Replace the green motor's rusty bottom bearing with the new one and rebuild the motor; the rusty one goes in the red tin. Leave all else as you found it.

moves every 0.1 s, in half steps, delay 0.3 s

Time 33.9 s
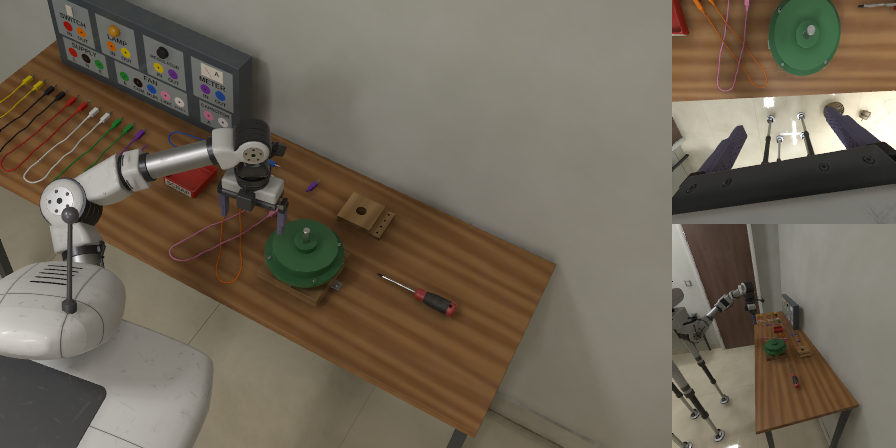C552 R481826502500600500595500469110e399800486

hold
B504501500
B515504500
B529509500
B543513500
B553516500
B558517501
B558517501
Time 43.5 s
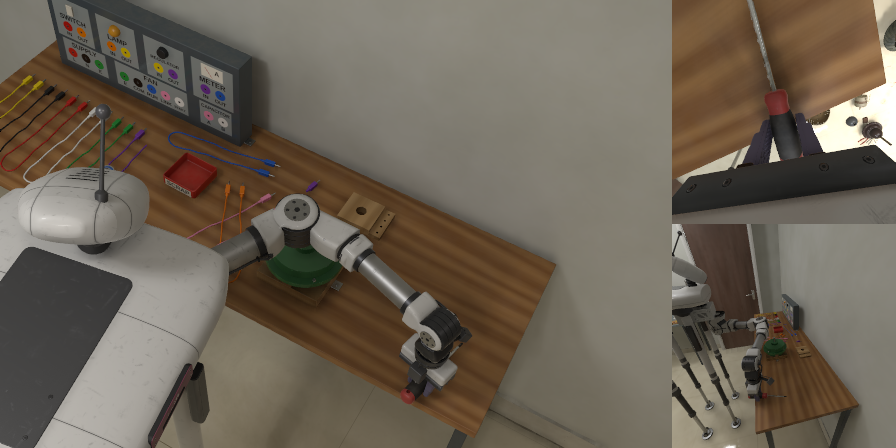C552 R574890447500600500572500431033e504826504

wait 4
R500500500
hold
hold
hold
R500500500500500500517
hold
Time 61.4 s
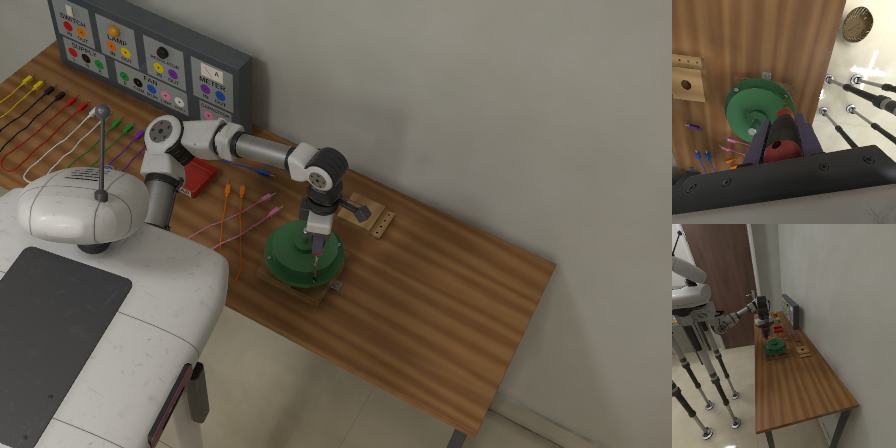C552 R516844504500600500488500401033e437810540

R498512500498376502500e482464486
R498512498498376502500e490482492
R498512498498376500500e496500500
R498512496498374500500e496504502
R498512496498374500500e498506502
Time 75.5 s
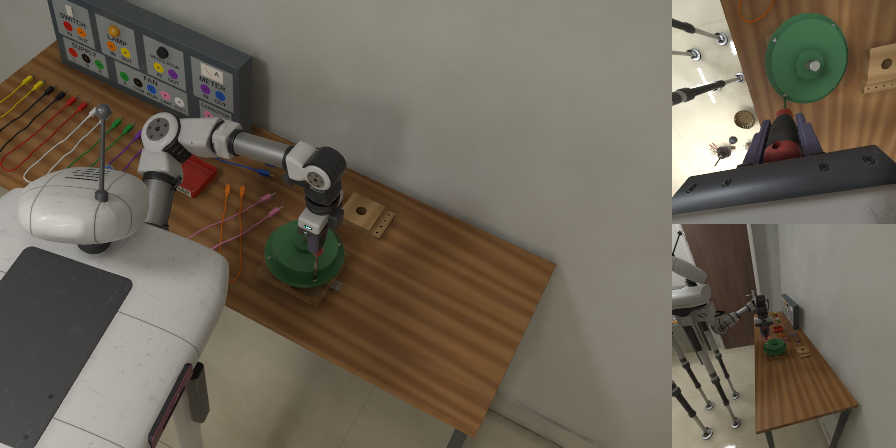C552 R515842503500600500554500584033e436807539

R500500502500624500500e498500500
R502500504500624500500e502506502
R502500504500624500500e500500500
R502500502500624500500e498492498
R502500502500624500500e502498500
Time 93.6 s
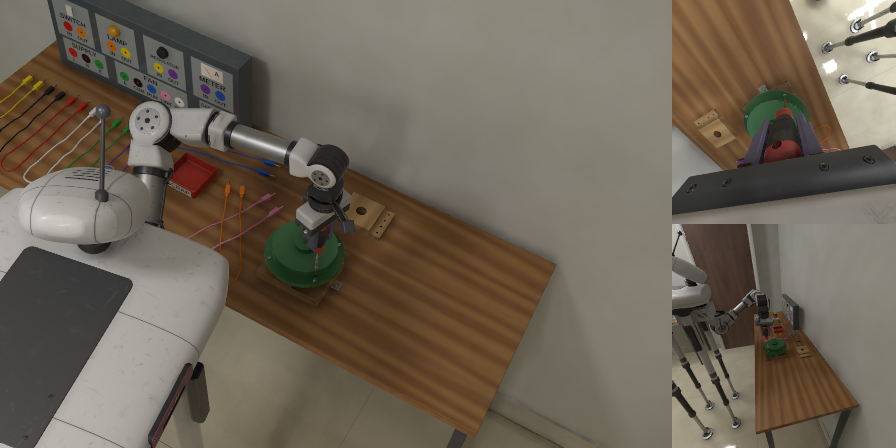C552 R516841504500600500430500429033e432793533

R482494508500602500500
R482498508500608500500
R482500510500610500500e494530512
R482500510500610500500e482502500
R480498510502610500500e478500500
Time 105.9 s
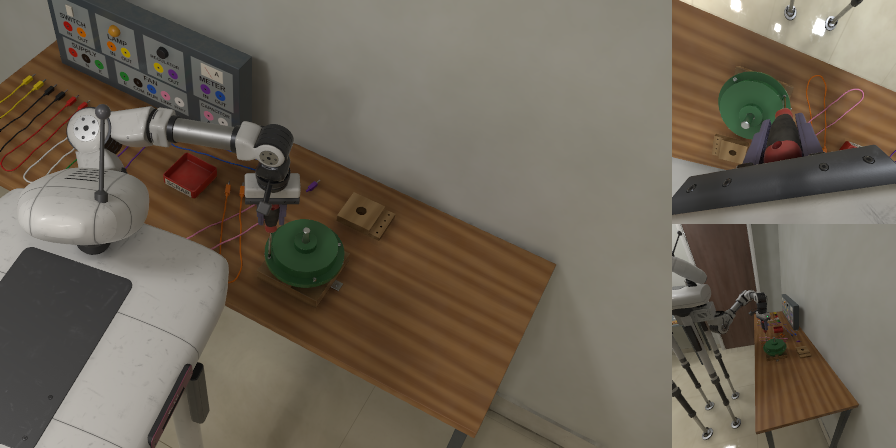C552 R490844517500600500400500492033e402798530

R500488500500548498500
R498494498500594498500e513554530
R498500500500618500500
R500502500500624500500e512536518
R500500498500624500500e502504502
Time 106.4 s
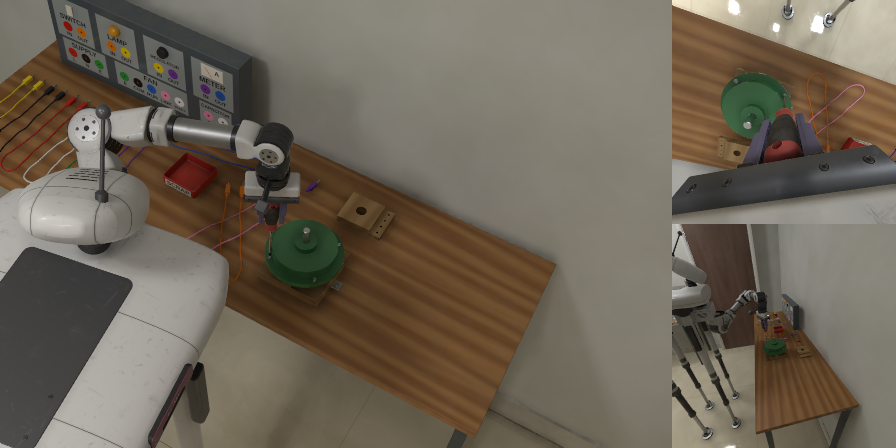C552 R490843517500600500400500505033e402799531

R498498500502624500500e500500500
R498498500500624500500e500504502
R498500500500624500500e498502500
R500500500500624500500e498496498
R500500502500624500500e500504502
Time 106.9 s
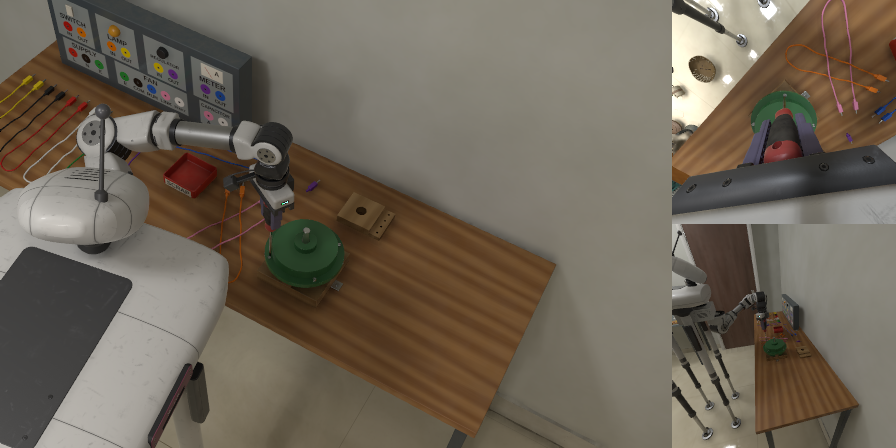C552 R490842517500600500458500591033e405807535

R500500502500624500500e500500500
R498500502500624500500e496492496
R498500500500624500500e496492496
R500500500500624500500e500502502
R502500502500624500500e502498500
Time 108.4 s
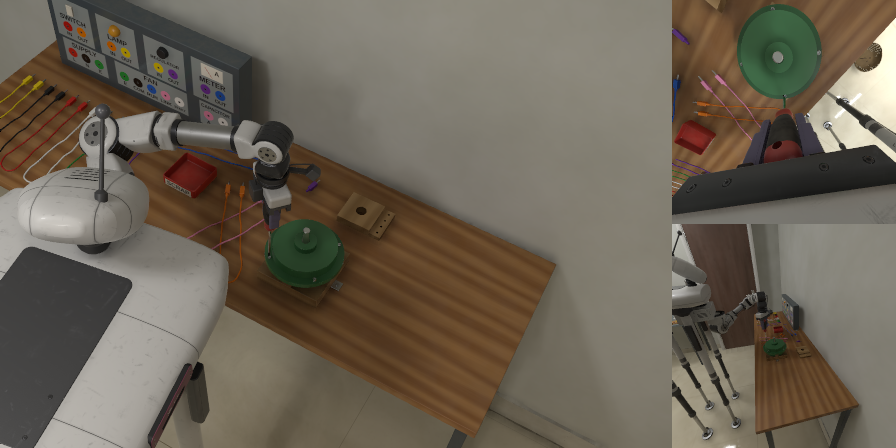C552 R490843518500600500530500405033e406810536

R500508500502440500500e486466484
R500508500500408500500e482456478
R498508500500386500500e481444470
R498508500500376500500e483454474
R500508500500374500500e492472484
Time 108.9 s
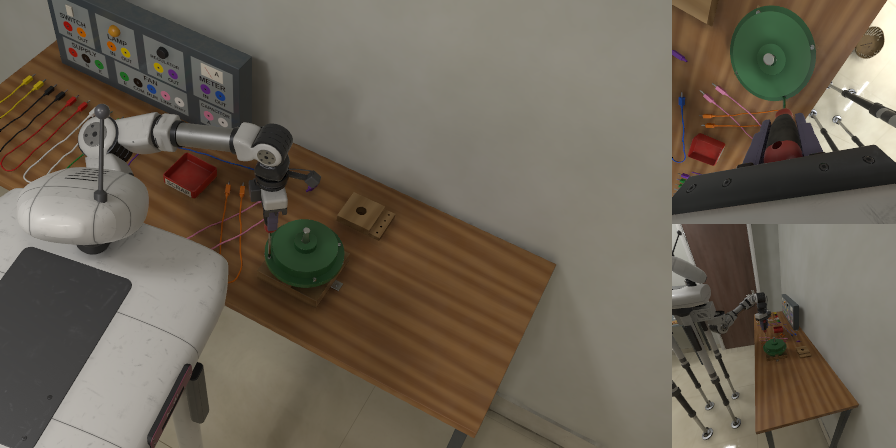C552 R490844518500600500529500404033e405808535

R500508500500374502500e498494496
R500508500500374500500e500510504
R500508498500374500500e498510504
R500506498500374500500e496498498
R500506498500374500500e496498498
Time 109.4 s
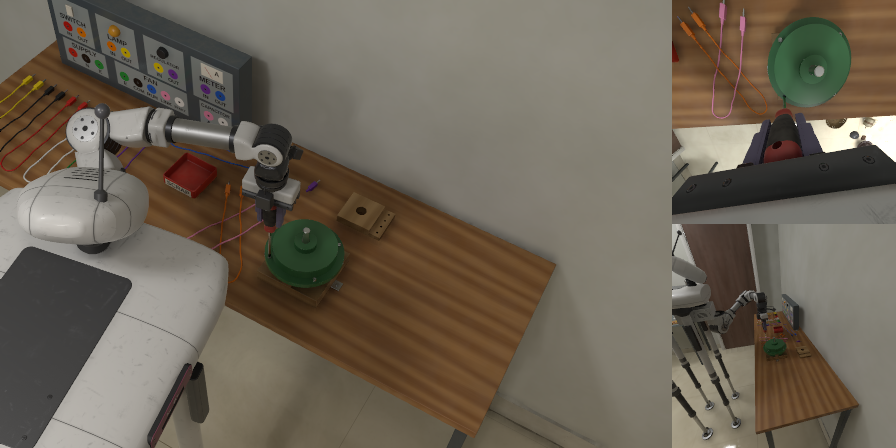C552 R490844518500600500597500478033e402799531

R500506498500372500500e498500500
R500506498498372500500e500508504
R502506498498374500500e498500500
R502506498500374500500e500502502
R502506498500374500500e500504502
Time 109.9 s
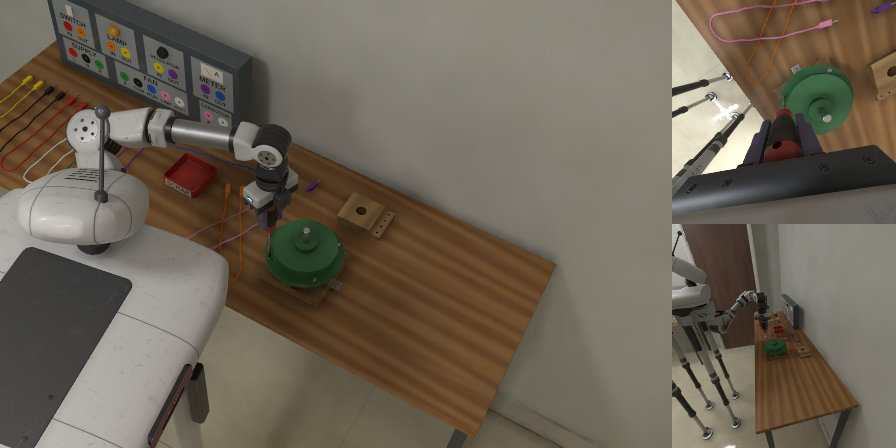C552 R490844517500600500563500578033e402799531

R502506500500374498500e500510504
R502506500500374498500e498502500
R502506500500374500500e500502502
R502506500500372500500e500502502
R502506502500372500500e500502502
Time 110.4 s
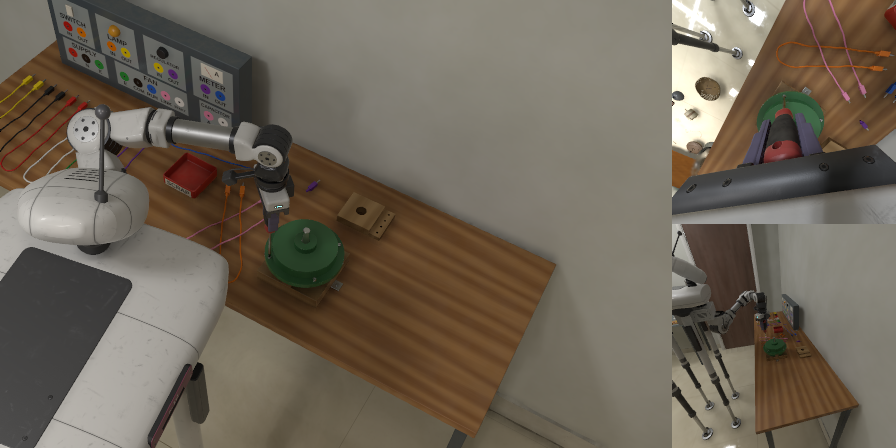C552 R490844517500600500459500591033e402799531

R502506502500382500500e500500500
R502506500500424500500
R502506500502468500500e500500500
hold
hold
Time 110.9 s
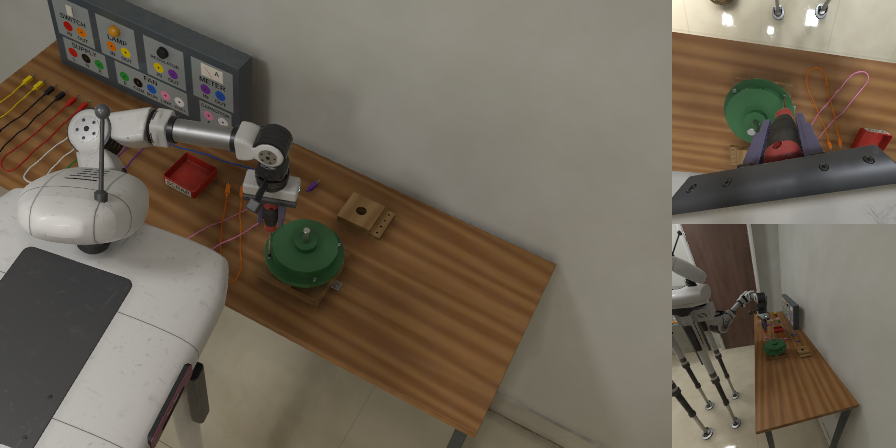C552 R490844517500600500400500505033e402799531

R500498502
R500492500500506498500
R500490500500548498500
R500494498502594500500
R500500500502618500500e517548526
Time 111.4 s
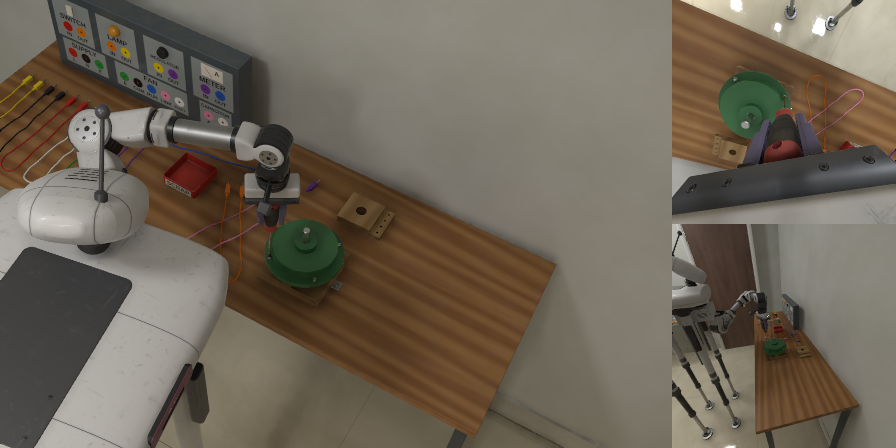C552 R490844517500600500400500491033e402799531

R500500500500624500500e510532516
R498500500500624500500e502510504
R498498500500624500500e498498498
R498500500500624500500e500500500
R498500500500624500500e500504502
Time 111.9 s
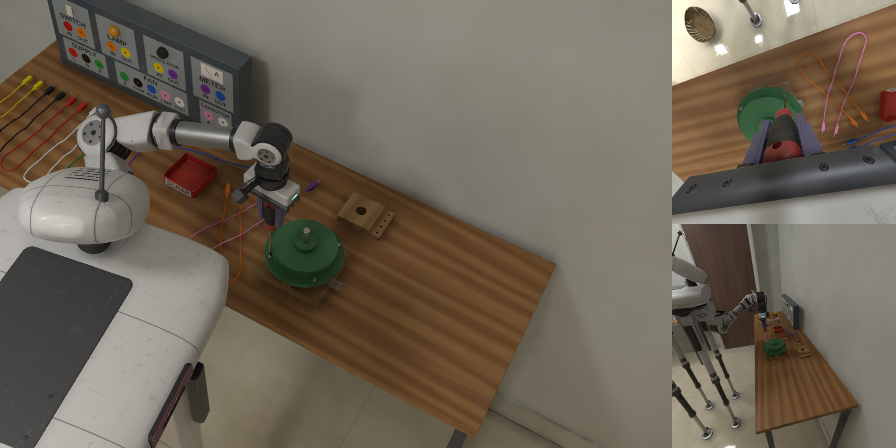C552 R490843517500600500423500564033e405807535

R500500500500624500500e500498500
R500500500500624500500e500502500
R498500500500624500500e500498498
R498500502500624500500e498496498
R500498502500624500500e498490496
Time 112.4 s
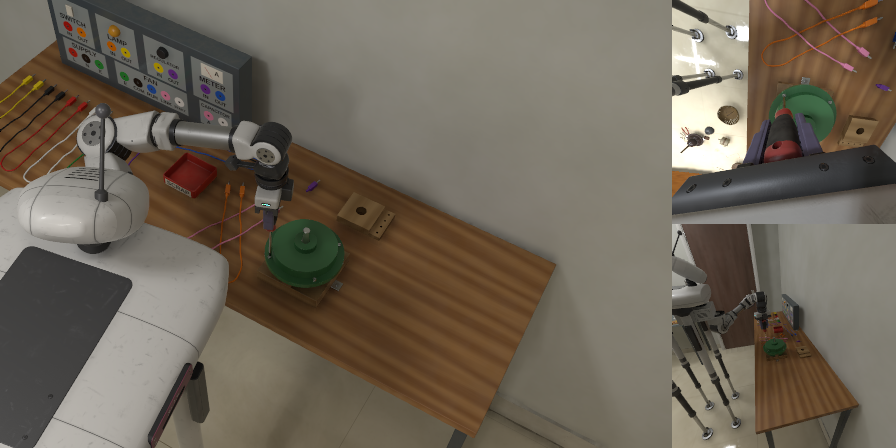C552 R490843517500600500523500597033e404807535

R500500502500624500500e500500500
R500500502500624500500e502504502
R500500500500624500500e502498500
R502500500500624500500e502498500
R502500500500624500500e502502502
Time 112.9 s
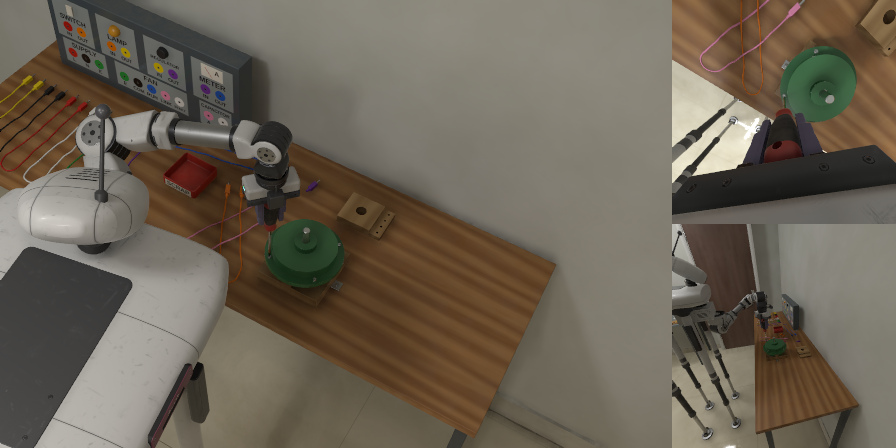C552 R490843518500600500597500523033e404807535

R502500502500624500500e502498500
R500498502500620500500e506516508
R500500500500604500500e504512506
R502506500500582500500e500508504
R500510498502548500500
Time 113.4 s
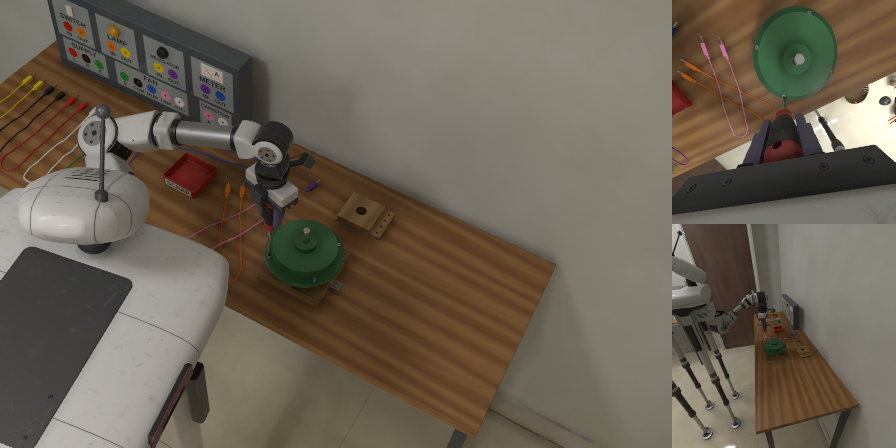C552 R490843518500600500564500423033e405807535

R500514498500514500500
R500512500500472500500
R500510502500440500500e486468484
R500508500500408500500e484462480
R498508500500386500500e484460478
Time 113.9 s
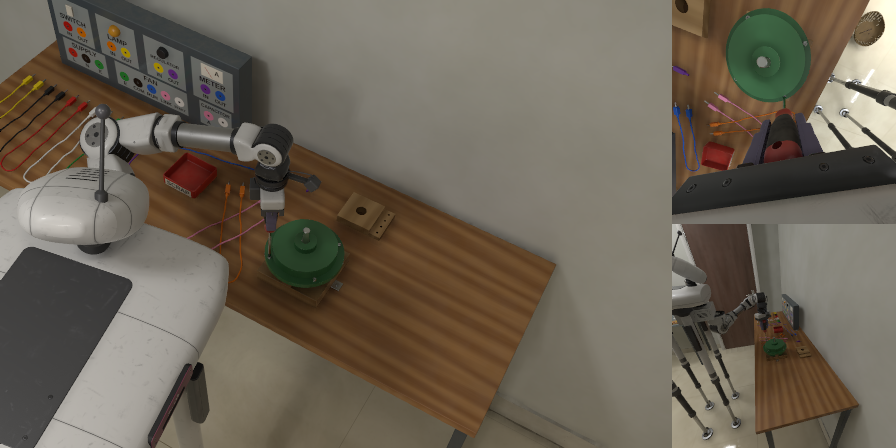C552 R490844518500600500510500400033e405810536

R498508500500376500500e485458476
R498508500500374500500e490476486
R500508500500374500500e498500498
R500508500498374500500e502508504
R500508500498374500500e498498498
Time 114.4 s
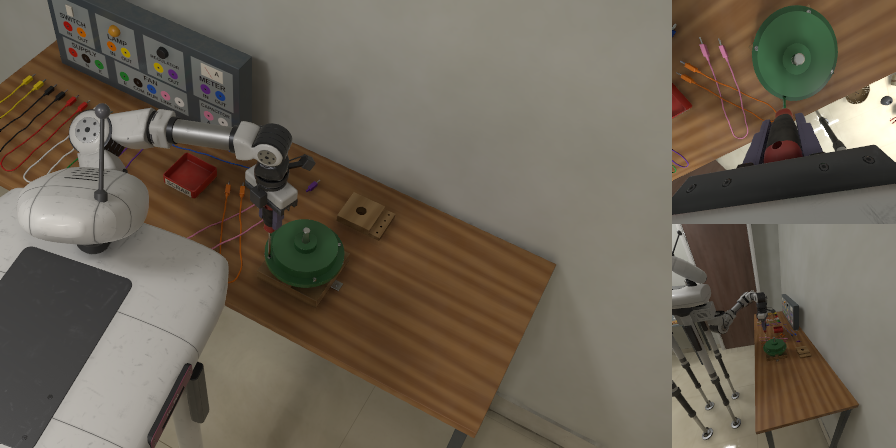C552 R490844518500600500578500438033e402800531

R500508498500374500500e498496498
R500508498500372500500e498504500
R500508498498372500500e498500498
R502508500498374500500e498502500
R502508498500374500500e500506504
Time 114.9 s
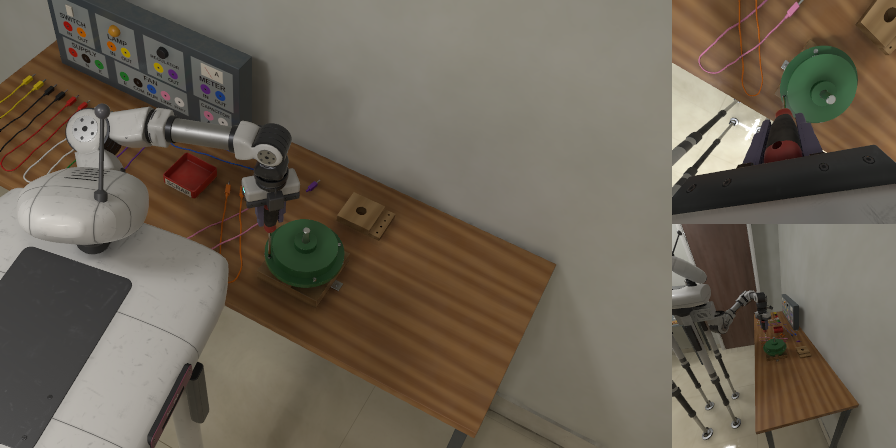C552 R490844518500600500591500542033e402799531

R502508498500374500500e500510506
R502506500500374498500e498502500
R502506500500374498500e498502500
R502506500500372498500e500506502
R502506500500372500500e502506504
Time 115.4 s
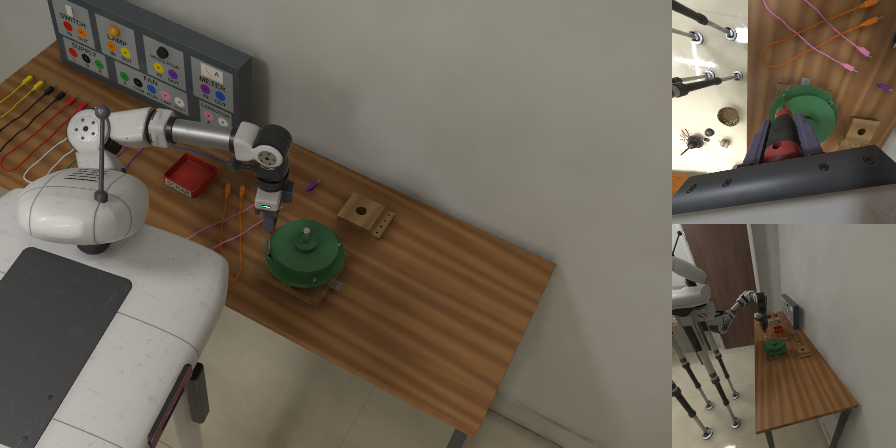C552 R490844517500600500502500600033e402799531

R502506502500374500500e500498500
R502506502500374500500e500500500
R502506502500382498500e498496496
R502506500500422500500
hold
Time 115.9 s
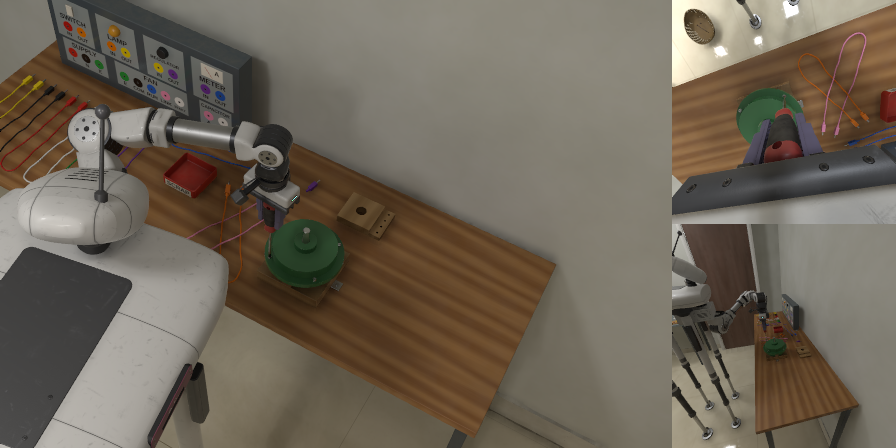C552 R490844517500600500411500546033e402799531

hold
R500506502500498498500
hold
hold
R502498500
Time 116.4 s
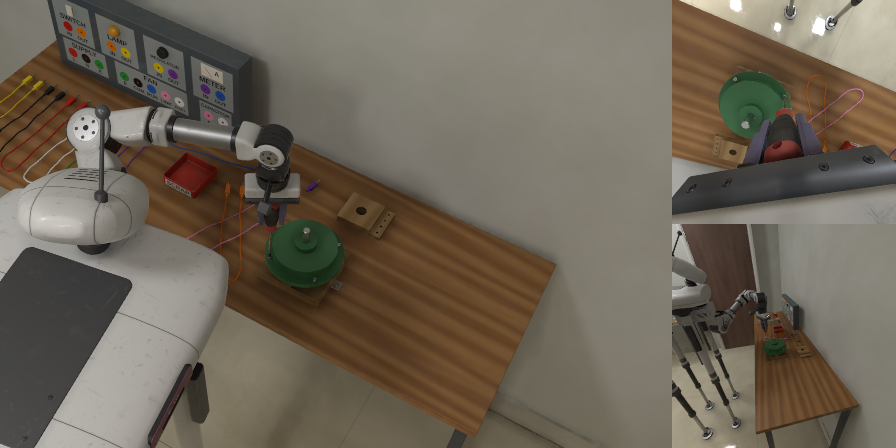C552 R490844517499600500400499492033e402797530

R502492500500506500500
R500490500500548498500
R500494500500594498500e513554530
R500500500500618500500
R500500500502624500500e514542522
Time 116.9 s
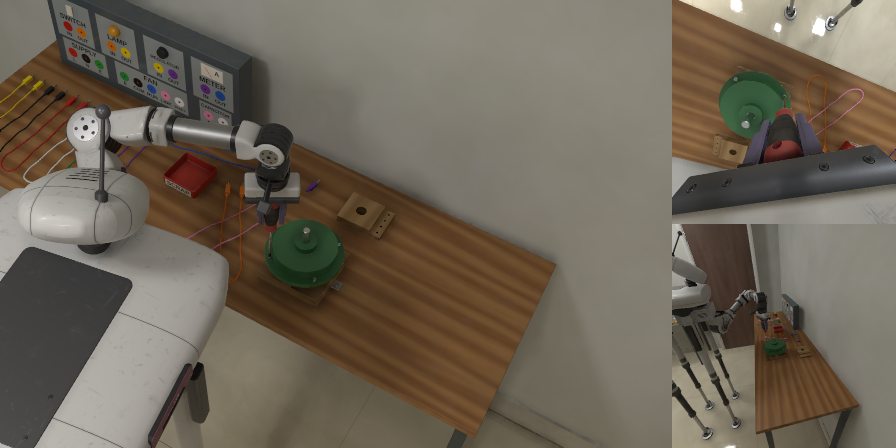C552 R490843517499600500400499493033e402797530

R498500498500624500500e500504502
R498498498500624500500e496496498
R498500500500624500500e500502500
R498500500500624500500e498500500
R498500500500624500500e498500500
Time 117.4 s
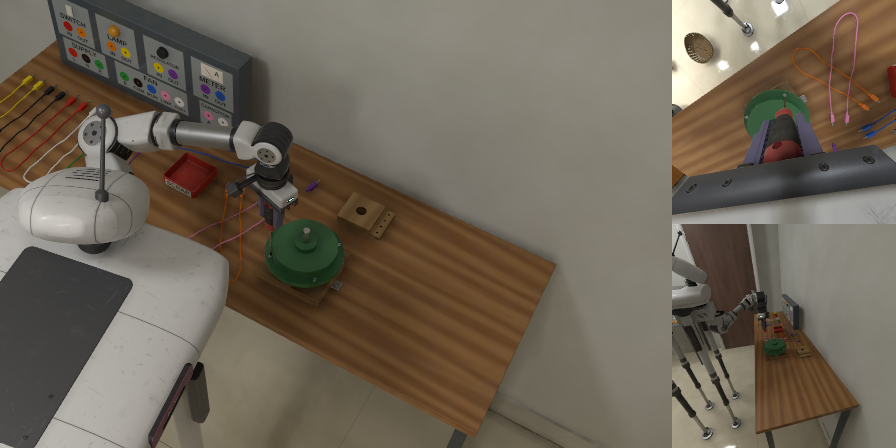C552 R490842517500600500439500579033e405807535

R498500500500624500500e500504502
R500500502500624500500e500502500
R500500502500624500500e498496498
R500500502500624500500e500504502
R500500502500624500500e502504502
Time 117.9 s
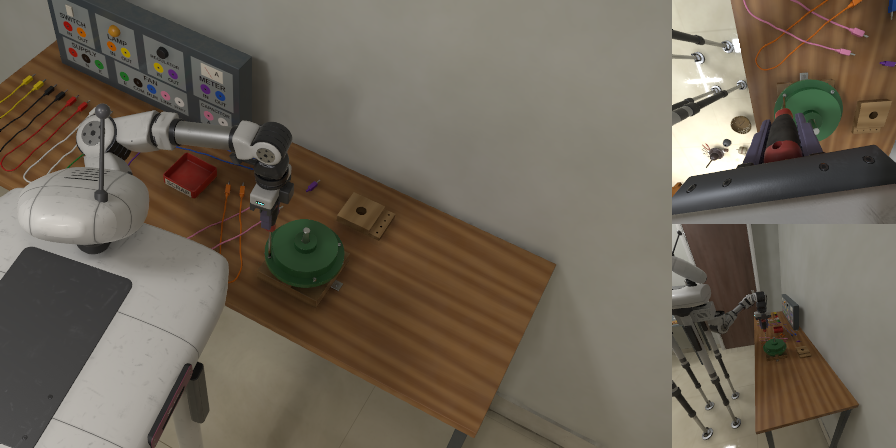C552 R490842517500600500533500594033e404807535

R500500502500624500500e500498500
R500498500500624500500e496490496
R500498500500624500500e500494498
R502500500500624500500e502500500
R502500502500624500500e500498500
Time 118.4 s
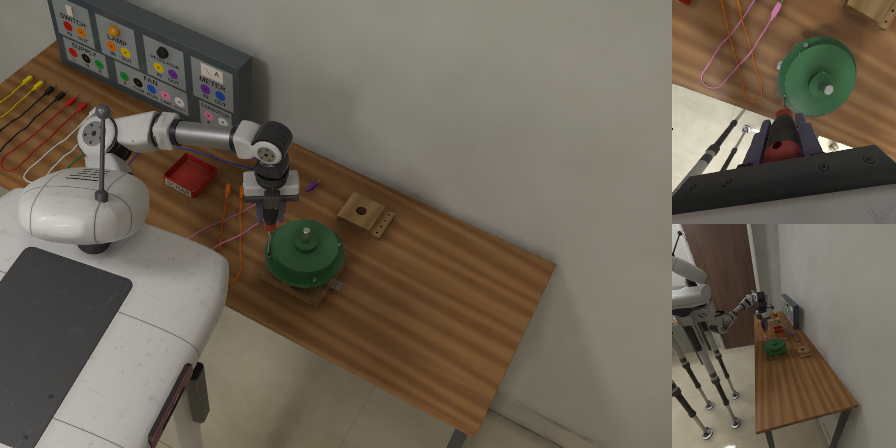C552 R490843518500600500600500501033e405808535

R502500500500620500500e504506504
R500502500500604500500
R500506500500582500500
R502510500500548500500
R500514500500512500500
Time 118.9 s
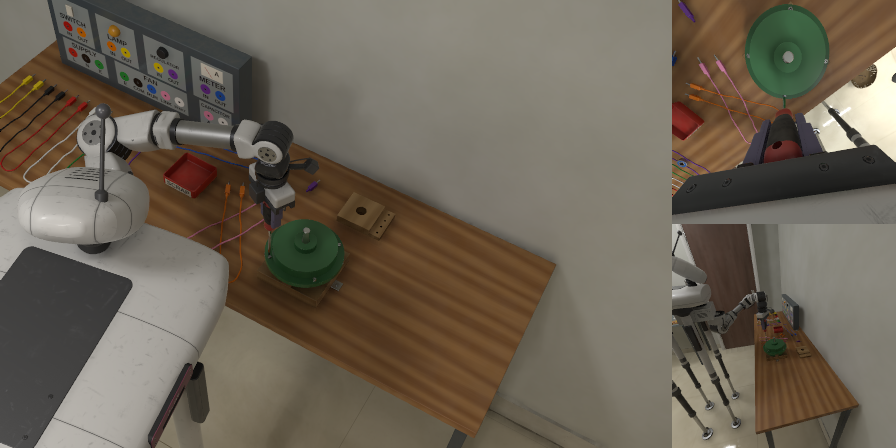C552 R490842518500600500546500411033e405807535

R500512500502472500500
R498510500500440500500
R500508502500408502500e480452478
R498508500500388502500e479446474
R498508500500376502500e481452476
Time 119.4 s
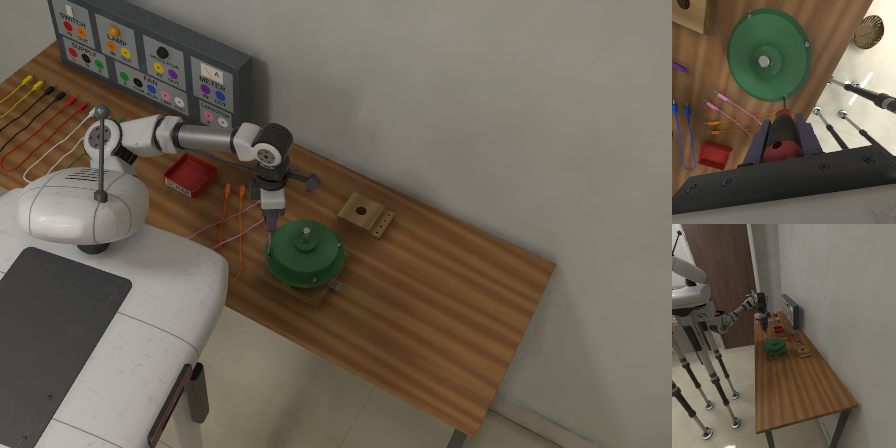C552 R490844518500600500517500401033e406812537

R498508500500374500500
R498508500500374500500e490472482
R500508498500374502500e498498498
R500508498500372502500e500506504
R500508498498372500500e498498498
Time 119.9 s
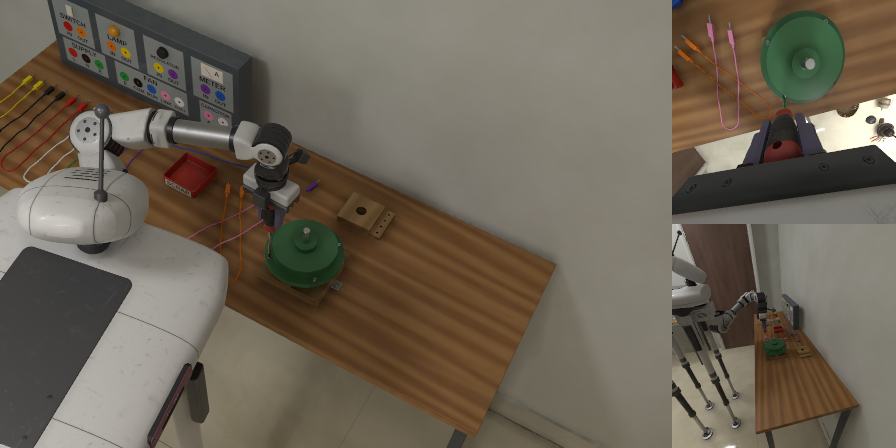C552 R490844518500600500590500457033e402800531

R500508498500374500500e496500500
R500508498500374500500e498502500
R502508498498374500500e500508504
R502508498498374500500e498502500
R502508498500374500500e498502502
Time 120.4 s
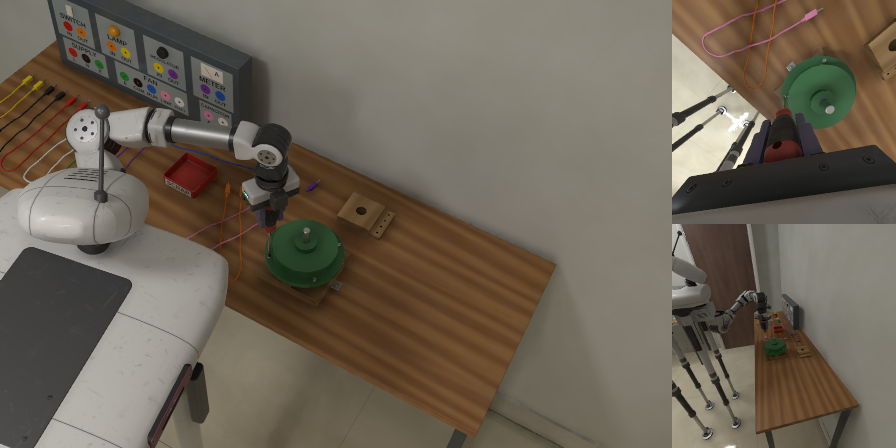C552 R490844517500600500579500562033e402799531

R502508498500372498500e498504502
R502506500500372498500e498508504
R502506500500374498500e498502500
R504506500500374500500e500504502
R502506500500374500500e500502502
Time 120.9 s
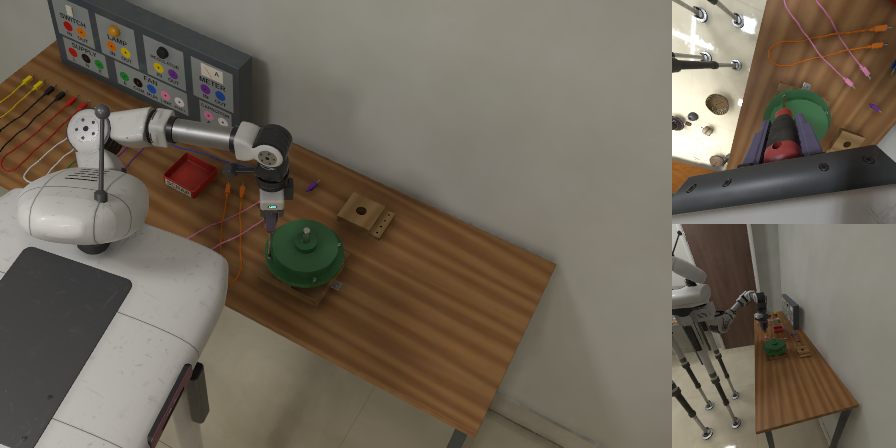C552 R490844517500600500480499598033e402799531

R502506502500374498500e498502500
R502506502500382498500e496500498
R502506502500422500500e500500500
hold
R502506500502492500500
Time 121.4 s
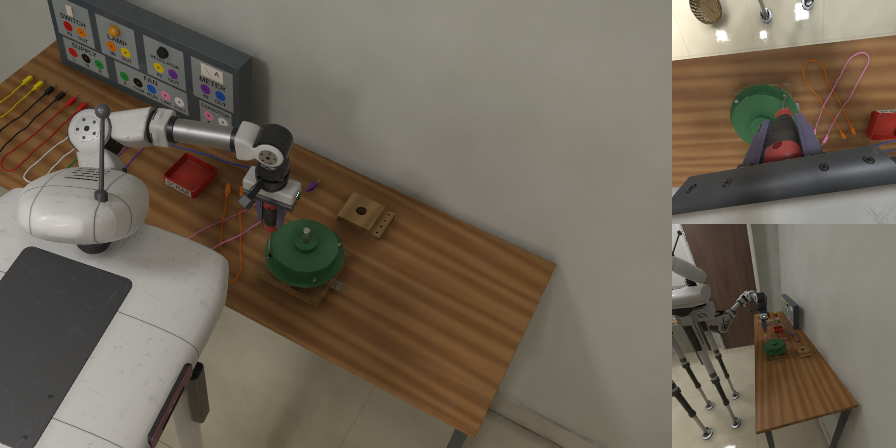C552 R490844517500600500403500525033e402799531

hold
hold
R500498502
R500492502500508498500
R500490500500548498500
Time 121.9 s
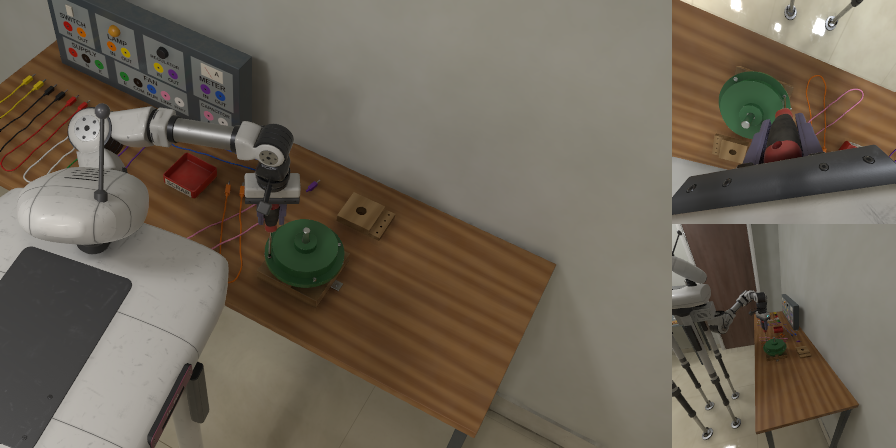C552 R490844517499600500400499491033e403798531

R500494498502594498500
R500500498500618500500e517550526
R500500500500622502500e512534518
R498500500500624500500e504510504
R498498500500624500500e496496498
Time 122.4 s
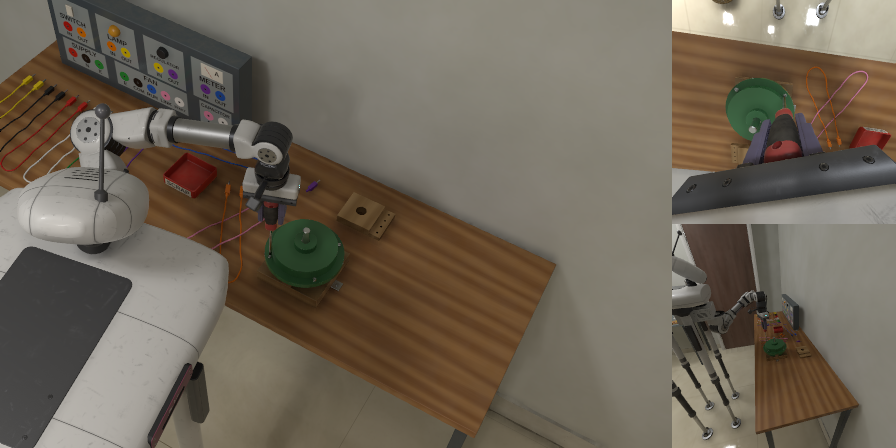C552 R490842517501600500403500525033e403803533

R498500500500624500500e498502500
R498500500500624500500e500504502
R498500500500624500500e498500500
R500500500500624500500e498500500
R500500500500624500500e498500500
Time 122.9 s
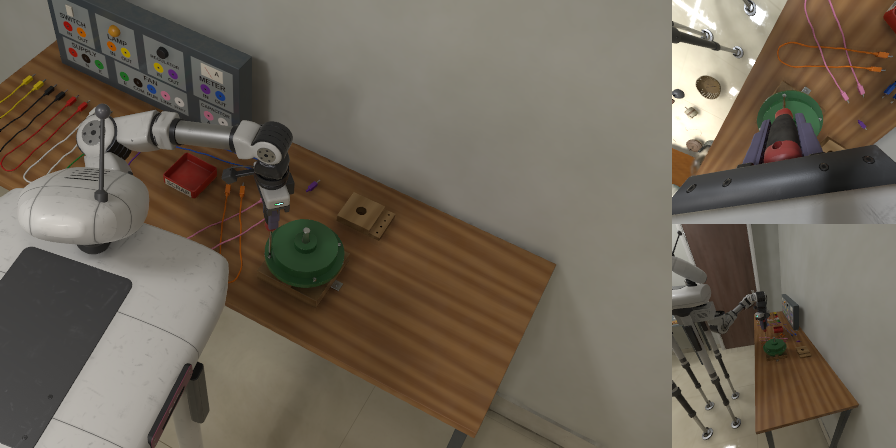C552 R490842517500600500468500595033e405807535

R500500502500624500500e498496498
R500498502500624500500e496492496
R500500502500624500500e500500500
R500500502500624500500e502504502
R500500502500624500500e500498500
